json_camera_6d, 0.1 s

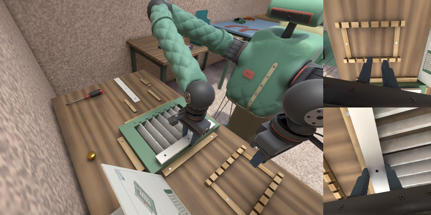R 107 119 574, -3 75 66, -61 -54 58, 35. L 271 147 407, -3 74 67, -92 24 -31, 22. Camera 532, 3 -75 -67
{"right": {"position": [0.107, 0.119, 0.574], "rotation": [-0.789, 0.391, -0.474, -0.614, -0.535, 0.580], "gripper": 0.035}, "left": {"position": [0.271, 0.147, 0.407], "rotation": [0.395, 0.623, -0.675, -0.918, 0.244, -0.313], "gripper": 0.022}}

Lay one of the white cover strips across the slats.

{"right": {"position": [0.106, 0.124, 0.579], "rotation": [-0.794, 0.388, -0.469, -0.608, -0.538, 0.583], "gripper": 0.025}, "left": {"position": [0.271, 0.147, 0.408], "rotation": [0.395, 0.623, -0.675, -0.918, 0.243, -0.312], "gripper": 0.022}}
